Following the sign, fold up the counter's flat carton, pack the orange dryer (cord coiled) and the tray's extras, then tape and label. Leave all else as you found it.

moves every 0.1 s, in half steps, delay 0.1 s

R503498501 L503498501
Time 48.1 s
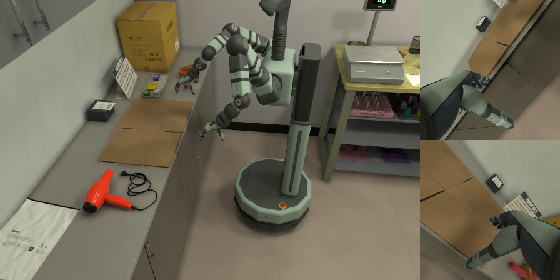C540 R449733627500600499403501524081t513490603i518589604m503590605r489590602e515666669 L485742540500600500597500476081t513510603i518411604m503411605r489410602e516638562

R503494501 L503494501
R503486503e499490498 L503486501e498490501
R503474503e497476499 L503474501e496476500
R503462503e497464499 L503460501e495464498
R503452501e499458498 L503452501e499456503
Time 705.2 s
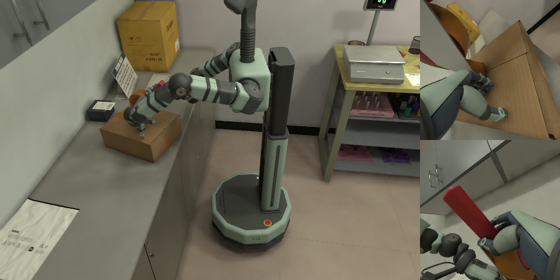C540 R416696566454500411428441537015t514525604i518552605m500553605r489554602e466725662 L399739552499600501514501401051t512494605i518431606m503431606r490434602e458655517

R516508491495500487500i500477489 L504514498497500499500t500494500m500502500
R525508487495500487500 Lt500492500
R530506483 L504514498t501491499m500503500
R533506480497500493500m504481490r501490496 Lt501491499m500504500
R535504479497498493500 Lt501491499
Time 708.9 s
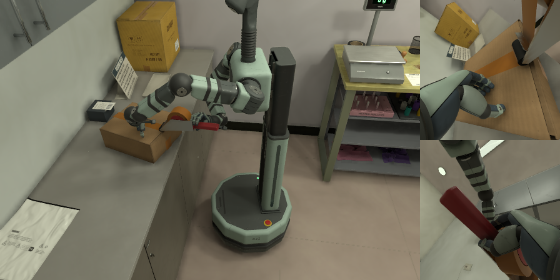C540 R468728543459500409484402508015t512524604i518552605m504553605r489555602e480743648 L399739552499600500514500401040t513486604i518435605m503433605r490434602e458655517

R502562490515504531500 Li500499501
R499564492515502531500 Lm500499501
R496566495517502530500 Lt498504500i500499500
R494566496517504530500 Lt498505500i500498500
R492564497518504532500 Lm500499500
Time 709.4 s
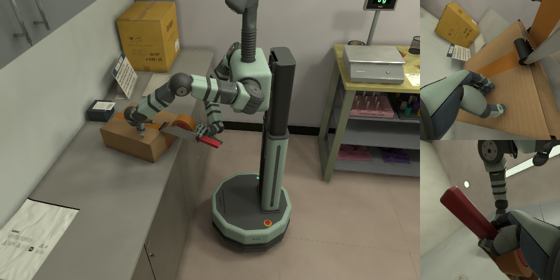C540 R468746541456500410519402491015t512524604i518552605m504553605r489555602e480744644 L399739552498600500514500401040t513486605i518435606m503433606r490434602e458655517

R491564499518502532500e507506491 Lm500500501
R489564505518500532500 Lm500500501
R490562506517500530500 Lm500500501
R487558505514500529500 Lm501500500
R489554505513500527500 Li499497500
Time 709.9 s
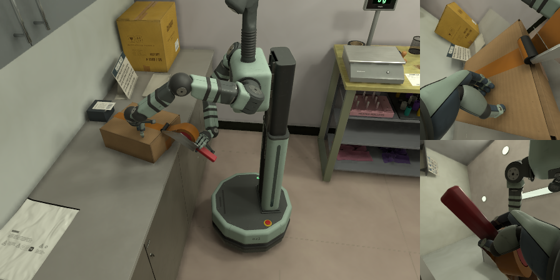C540 R466761542455500411546414477015t512524604i518552605m504553605r489555602e480744642 L399739552498600500514500401040t513487604i518435605m503434605r490434602e458655518

R491550504512500523500 Lt498505501
R492540501508500514500 Lm500501500
R497534499505500507500 Li500497500
R497530499 Lt498506500
R497528499
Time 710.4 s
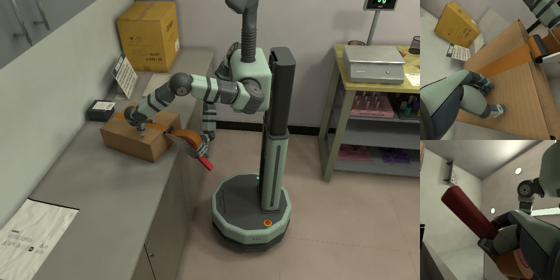C540 R465774542456500410562428469015t514524604i518552605m504553605r489554601e484747636 L399739552499600499514499401040t513486605i517434605m504434605r490434602e458655518

R497526499
R499524498498502494500i499477488m500480489r501490496 Lt498506500m499501500
R499524498495500493500
R500524500495500493500
R498522501 Lt498507501m500501501
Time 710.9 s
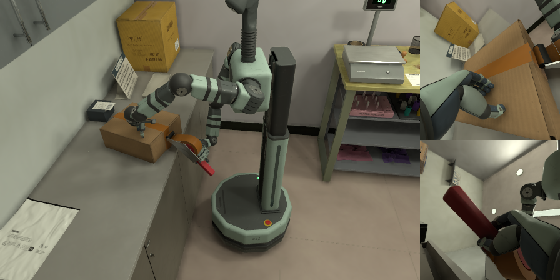C540 R466781542455500411562427469015t514524604i517552605m504552605r489553601e492751630 L399739552499600500514500401040t512487604i517434605m503434605r490434602e458655518

R496514502498502494500i501477489 Li501499501
R496506500
R496500500498500494500
Li501500500
hold
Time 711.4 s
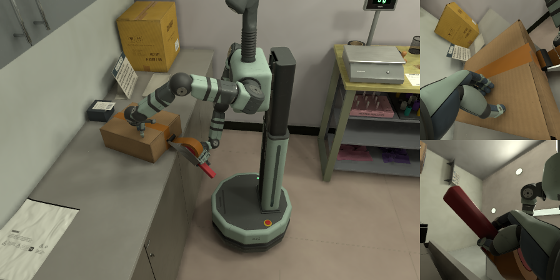C540 R467785541455500411561426470015t515524604i516552605m504552605r489553601e497752625 L399739552498600500514500401040t513487605i518434606m503435606r490434602e458655518

R492494501 Lt498507500
R489486500
R488476498499502498500 Lm500499500
R485466500500502500500
R483462501
